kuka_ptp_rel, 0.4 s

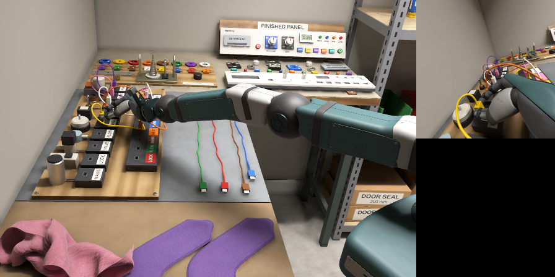R joints -20 86 26 -1 70, 894 341 60, 44 76 -48, 88 -48 4, 5, tips 18 31 125, 22 58 126, 7 45 63. Torso joints 626. Base. Camera -165 680 608, 72 -48 -49, -53 -85 6

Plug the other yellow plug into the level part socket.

PTP_REL {A1 -0.01, A2 -0.16, A3 0.40, A4 -0.26, A5 0.00}
GRIP(0.0)
SET_index({index_x 0.4, index_y -0.1, index_z -0.9})
